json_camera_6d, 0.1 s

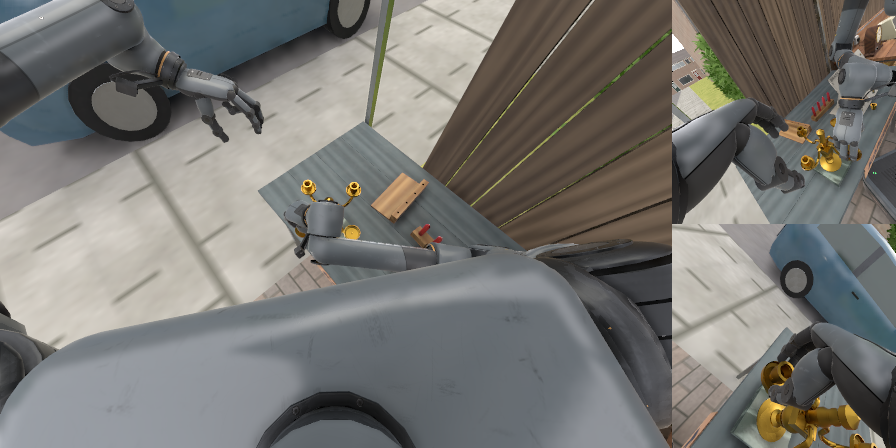R -103 11 681, 4 38 92, -75 -60 28, 36, tips 17 21 123, 26 73 124, 6 74 125, -13 40 67. L -223 -217 521, 24 58 78, -96 25 10, 67, tips 17 -5 124, 27 -88 125, 6 -88 125, -13 -41 67. Base. Head -11 66. Camera 835, 0 -41 -91
{"right": {"position": [-0.103, 0.011, 0.681], "rotation": [-0.662, 0.701, -0.264, -0.748, -0.600, 0.282], "gripper": 0.036, "thumb": [0.017, 0.021, 0.123], "index": [0.026, 0.073, 0.124], "middle": [0.006, 0.074, 0.125], "ring": [-0.013, 0.040, 0.067]}, "left": {"position": [-0.223, -0.217, 0.521], "rotation": [0.135, 0.775, -0.618, -0.962, 0.251, 0.104], "gripper": 0.067, "thumb": [0.017, -0.005, 0.124], "index": [0.027, -0.088, 0.125], "middle": [0.006, -0.088, 0.125], "ring": [-0.013, -0.041, 0.067]}, "base": [0.000, 0.000, 0.000], "head": [-0.193, 1.152]}

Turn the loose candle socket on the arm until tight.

{"right": {"position": [-0.102, 0.009, 0.682], "rotation": [-0.250, 0.891, -0.379, -0.967, -0.213, 0.136], "gripper": 0.036, "thumb": [0.016, 0.020, 0.123], "index": [0.025, 0.072, 0.124], "middle": [0.006, 0.074, 0.125], "ring": [-0.013, 0.040, 0.067]}, "left": {"position": [-0.223, -0.217, 0.521], "rotation": [0.135, 0.774, -0.619, -0.962, 0.251, 0.104], "gripper": 0.067, "thumb": [0.017, -0.005, 0.124], "index": [0.027, -0.088, 0.125], "middle": [0.006, -0.088, 0.125], "ring": [-0.013, -0.041, 0.067]}, "base": [0.000, 0.000, 0.000], "head": [-0.193, 1.152]}
